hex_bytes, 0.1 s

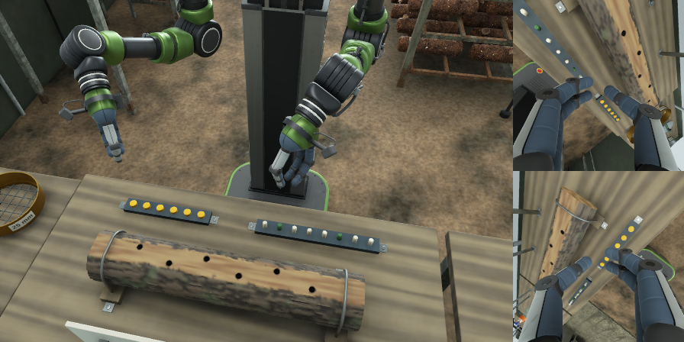R -335 676 604, 8 94 -33, -42 33 84, 19, tips 0 -18 145, 12 17 146, -12 17 146. L 53 676 521, -21 94 -27, -73 -33 -59, 16, tips 0 17 145, 12 -16 146, -12 -16 146. Base. Camera 945, -1 78 63, 100 2 0

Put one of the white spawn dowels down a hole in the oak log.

7F881C86B800800800DB48008008008008008008008008008007D6867800800800E19800800800800800800800800800800800800
